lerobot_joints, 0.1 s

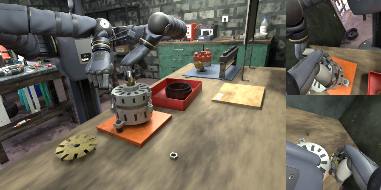R joints 112 27 -105 115 75 -100 125, 495 -111 145, 1 0 -100, 77 -64 1, 0, tips 17 36 105, 20 56 108, 6 45 62, -10 42 56, -22 42 51. L joints 91 29 -83 92 121 -75 -55, 463 13 144, -1 0 -100, 44 90 0, 0, tips 20 -35 106, 19 -56 108, 6 -45 63, -10 -42 56, -22 -42 51. Torso joints 609. Camera 1002 -344 345, -75 55 -37, 62 78 -9
{"right_j1.pos": 111.6, "right_j2.pos": 26.7, "right_j3.pos": -104.5, "right_j4.pos": 115.0, "right_j5.pos": 74.9, "right_j6.pos": -99.7, "right_j7.pos": 124.8, "right_grip.pos": 0, "right_thumb_x.pos": 17.1, "right_thumb_y.pos": 35.9, "right_thumb_z.pos": 105.4, "right_index_x.pos": 19.5, "right_index_y.pos": 56.3, "right_index_z.pos": 108.2, "right_middle_x.pos": 6.2, "right_middle_y.pos": 45.3, "right_middle_z.pos": 62.4, "right_ring_x.pos": -10.3, "right_ring_y.pos": 42.2, "right_ring_z.pos": 56.0, "right_little_x.pos": -21.8, "right_little_y.pos": 41.7, "right_little_z.pos": 51.3, "left_j1.pos": 91.2, "left_j2.pos": 28.6, "left_j3.pos": -83.1, "left_j4.pos": 91.9, "left_j5.pos": 121.2, "left_j6.pos": -75.2, "left_j7.pos": -54.5, "left_grip.pos": 0, "left_thumb_x.pos": 19.6, "left_thumb_y.pos": -34.9, "left_thumb_z.pos": 106.0, "left_index_x.pos": 18.6, "left_index_y.pos": -55.7, "left_index_z.pos": 107.7, "left_middle_x.pos": 6.3, "left_middle_y.pos": -44.6, "left_middle_z.pos": 62.7, "left_ring_x.pos": -10.0, "left_ring_y.pos": -42.3, "left_ring_z.pos": 56.0, "left_little_x.pos": -21.8, "left_little_y.pos": -41.5, "left_little_z.pos": 51.1, "t1.pos": 609.3}

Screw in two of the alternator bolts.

{"right_j1.pos": 111.4, "right_j2.pos": 26.5, "right_j3.pos": -104.5, "right_j4.pos": 114.5, "right_j5.pos": 75.1, "right_j6.pos": -99.6, "right_j7.pos": 124.3, "right_grip.pos": 0, "right_thumb_x.pos": 17.6, "right_thumb_y.pos": 36.9, "right_thumb_z.pos": 105.0, "right_index_x.pos": 19.5, "right_index_y.pos": 55.3, "right_index_z.pos": 107.2, "right_middle_x.pos": 6.3, "right_middle_y.pos": 44.9, "right_middle_z.pos": 62.7, "right_ring_x.pos": -10.5, "right_ring_y.pos": 42.4, "right_ring_z.pos": 55.6, "right_little_x.pos": -21.2, "right_little_y.pos": 41.0, "right_little_z.pos": 51.6, "left_j1.pos": 91.1, "left_j2.pos": 28.5, "left_j3.pos": -83.0, "left_j4.pos": 91.6, "left_j5.pos": 121.3, "left_j6.pos": -75.3, "left_j7.pos": -54.6, "left_grip.pos": 0, "left_thumb_x.pos": 19.1, "left_thumb_y.pos": -36.4, "left_thumb_z.pos": 105.0, "left_index_x.pos": 19.1, "left_index_y.pos": -54.7, "left_index_z.pos": 106.7, "left_middle_x.pos": 6.3, "left_middle_y.pos": -44.7, "left_middle_z.pos": 62.7, "left_ring_x.pos": -10.0, "left_ring_y.pos": -42.9, "left_ring_z.pos": 55.9, "left_little_x.pos": -21.2, "left_little_y.pos": -40.7, "left_little_z.pos": 51.8, "t1.pos": 609.3}
